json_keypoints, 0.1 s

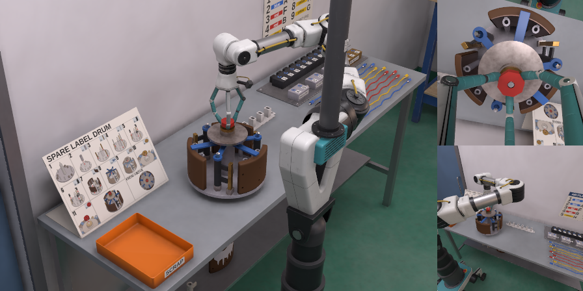R 472 -193 255, -2 0 -100, 30 95 -1, 38, tips 0 -25 199, 23 14 199, -21 11 199. Base. Camera -717 1335 1463, 52 -65 -56, -78 -63 1
{"arm": {"points": [474.3, -192.2, 374.8, 463.2, -220.3, 255.1, 480.7, -164.8, 254.6], "thumb": [0.0, -25.2, 198.8], "index": [23.4, 13.9, 198.9], "middle": [-21.3, 11.2, 198.7]}, "base": [0.0, 0.0, 0.000]}

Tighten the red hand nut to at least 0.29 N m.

{"arm": {"points": [471.9, -190.7, 375.5, 452.0, -204.2, 256.0, 486.2, -177.5, 255.1], "thumb": [0.0, 8.8, 186.7], "index": [-15.6, -12.0, 180.9], "middle": [18.8, -8.8, 180.6]}, "base": [-0.1, 0.2, 0.000]}
